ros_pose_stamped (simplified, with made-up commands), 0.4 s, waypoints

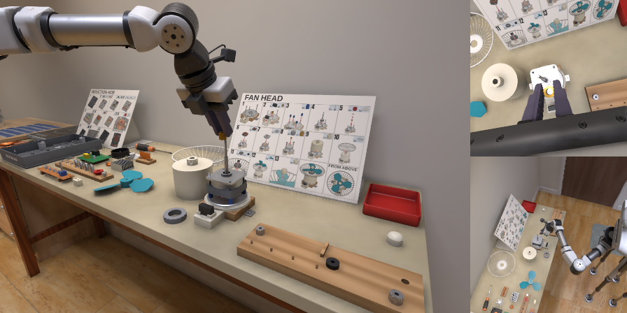R 768 8 1016, 50 -1 -86, -2 -100 0, 16. Base. Camera 314 -320 1140, 79 52 -32, 54 -84 -3
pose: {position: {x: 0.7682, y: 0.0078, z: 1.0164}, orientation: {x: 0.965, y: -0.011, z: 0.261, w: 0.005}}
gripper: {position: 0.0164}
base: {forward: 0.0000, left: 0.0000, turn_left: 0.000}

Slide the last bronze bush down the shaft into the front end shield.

pose: {position: {x: 0.7753, y: 0.0240, z: 1.0169}, orientation: {x: 0.965, y: 0.003, z: 0.261, w: 0.000}}
gripper: {position: 0.0002}
base: {forward: 0.0001, left: -0.0001, turn_left: 0.000}
